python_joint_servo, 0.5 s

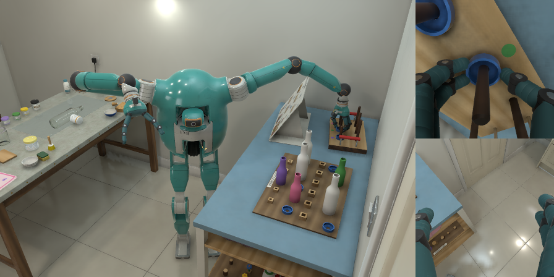R joints 115 88 -74 119 -95 60 -46, 532 -201 348, 72 27 -65, 35 -94 0, 126, tips 0 -75 146, 12 74 147, -12 74 147. L joints 91 128 -137 60 -45 57 140, 30 828 52, -3 11 -99, -88 -48 -3, 37, tips 0 27 145, 12 -27 147, -12 -26 146. Torso joints 466. Base. Camera 1725 -21 1037, -86 5 -51, 7 100 -1
right.servo_j([2.010, 1.543, -1.293, 2.077, -1.657, 1.040, -0.795])
right.gripper.move(0.126)
right.move_thumb(0.000, -0.075, 0.146)
right.move_index(0.012, 0.074, 0.147)
right.move_middle(-0.012, 0.074, 0.147)
left.servo_j([1.581, 2.236, -2.386, 1.046, -0.778, 0.988, 2.435])
left.gripper.move(0.037)
left.move_thumb(0.000, 0.027, 0.145)
left.move_index(0.012, -0.027, 0.147)
left.move_middle(-0.012, -0.026, 0.146)
torso.move(0.466)
base.move(0.000, 0.000, 0.000)

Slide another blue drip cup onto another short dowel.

left.servo_j([1.580, 2.236, -2.385, 1.046, -0.779, 0.988, 2.436])
left.gripper.move(0.044)
left.move_thumb(0.000, 0.031, 0.145)
left.move_index(0.012, -0.031, 0.147)
left.move_middle(-0.012, -0.031, 0.147)
